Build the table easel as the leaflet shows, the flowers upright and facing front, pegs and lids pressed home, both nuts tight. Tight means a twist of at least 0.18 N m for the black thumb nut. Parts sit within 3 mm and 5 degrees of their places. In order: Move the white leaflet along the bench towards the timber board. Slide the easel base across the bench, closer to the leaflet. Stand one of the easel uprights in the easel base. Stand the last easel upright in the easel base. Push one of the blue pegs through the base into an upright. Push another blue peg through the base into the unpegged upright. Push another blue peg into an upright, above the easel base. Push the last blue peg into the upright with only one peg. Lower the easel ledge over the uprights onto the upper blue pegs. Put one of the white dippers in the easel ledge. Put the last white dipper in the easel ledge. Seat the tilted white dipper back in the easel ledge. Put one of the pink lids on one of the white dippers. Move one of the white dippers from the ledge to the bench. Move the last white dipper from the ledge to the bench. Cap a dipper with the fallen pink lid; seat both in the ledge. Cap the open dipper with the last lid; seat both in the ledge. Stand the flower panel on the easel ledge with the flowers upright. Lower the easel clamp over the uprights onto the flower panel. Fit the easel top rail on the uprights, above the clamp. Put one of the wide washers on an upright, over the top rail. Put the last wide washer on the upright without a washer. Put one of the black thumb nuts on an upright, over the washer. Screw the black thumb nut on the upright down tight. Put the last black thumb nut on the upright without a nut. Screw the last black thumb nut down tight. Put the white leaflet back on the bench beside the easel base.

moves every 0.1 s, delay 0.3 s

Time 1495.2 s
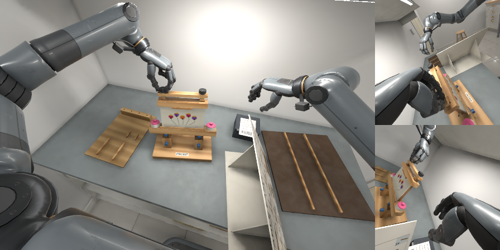C549 R567596357485597521443474578034t517522623i526572625m506573625r485572621e617580247 L479589369499598481400499504017t517469623i525434625m506438624r486458556e407547309 E517549

L500500499500478504500t498480493i499514496m500507497
L500500499500483503500t500493498i500505499m500503499
Lt502501500i500499500m500501500
Lt503501500i500498500m500500499
L499500501500500500500t502501500i500498500m500499500
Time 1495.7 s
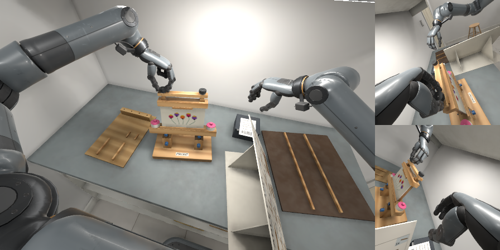C549 R567596357485597521443474578034t517522623i526572625m506573625r485572621e617580247 L479589369499598481402495483017t514469623i525434625m506437624r486458556e403545306 E517549

Lt501502500i500498500m500498500
L500499499500499500500t501506500i500495500m500494500r500501502
Lt500507500i501495500m500491500r500501505
Lt500505500i500497499m500493500r500501505
Li500500499m500497500r500501505
